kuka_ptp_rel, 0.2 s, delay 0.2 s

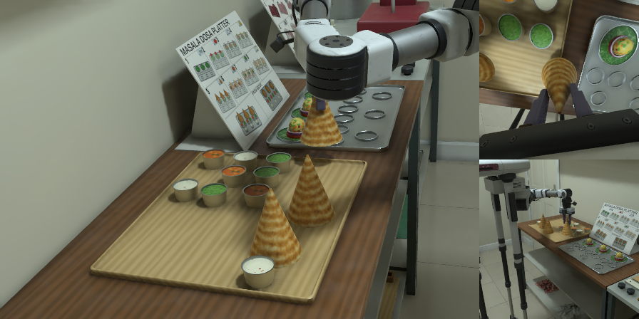R joints -57 88 83 135 87 96 -100, 576 -61 153, 1 0 -100, 38 -92 1, 38. Torso joints 645. Base. Camera 267 1252 631, 33 -85 -41, -94 -32 -10

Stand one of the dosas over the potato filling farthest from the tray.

PTP_REL {A1 8.43, A2 1.16, A3 0.29, A4 -4.93, A5 -0.25, A6 -0.59, A7 -3.57}
GRIP(34.7)
